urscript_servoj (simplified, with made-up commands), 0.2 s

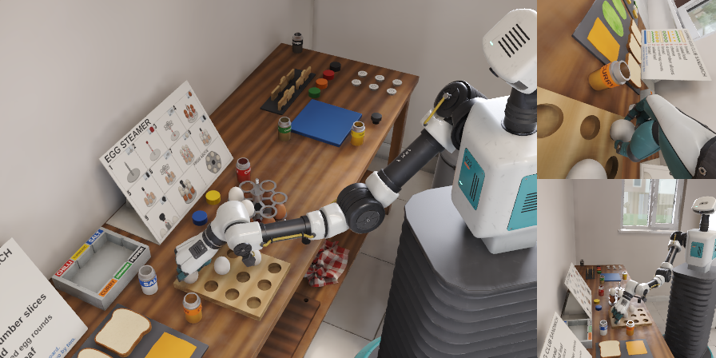R joints 42 -6 54 -8 -50 -31, 686 -204 43, 19 -37 -91, 89 46 0, 22, tips 15 21 124, 15 71 125, 7 44 66, -9 40 58, -21 40 53. Torso joints 325. Base. Camera 684 818 1268, -15 -73 -67, -98 21 -1
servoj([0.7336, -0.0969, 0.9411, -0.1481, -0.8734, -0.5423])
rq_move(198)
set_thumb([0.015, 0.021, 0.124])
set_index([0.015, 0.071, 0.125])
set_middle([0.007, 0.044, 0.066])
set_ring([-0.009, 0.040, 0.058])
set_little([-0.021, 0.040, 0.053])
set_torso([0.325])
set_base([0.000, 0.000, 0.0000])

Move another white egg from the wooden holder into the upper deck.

servoj([0.7248, -0.0999, 1.0509, -0.1411, -0.9718, -0.5591])
rq_move(237)
set_thumb([0.016, 0.036, 0.121])
set_index([0.017, 0.056, 0.121])
set_middle([0.007, 0.044, 0.064])
set_ring([-0.010, 0.041, 0.057])
set_little([-0.021, 0.041, 0.053])
set_base([0.000, 0.000, -0.0001])
